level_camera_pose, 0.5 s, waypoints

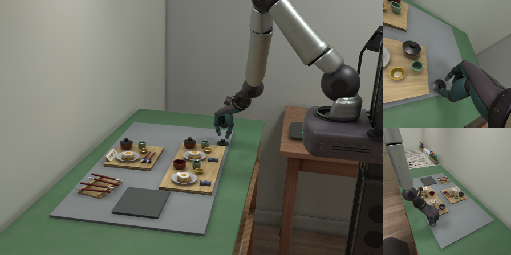R 139 635 1686, 0 100 0, -71 0 71, 12, tips 15 28 124, 15 66 125, 6 44 74, -10 40 66, -21 39 60. Base. Camera 689, 1 34 94, 100 -3 0
R535659672500600500429500571012t500500500i500500500m500500500r500500500l500500500 B500500500

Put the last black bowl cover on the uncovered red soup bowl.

R535663671500600500429500571011t500499500l500500499
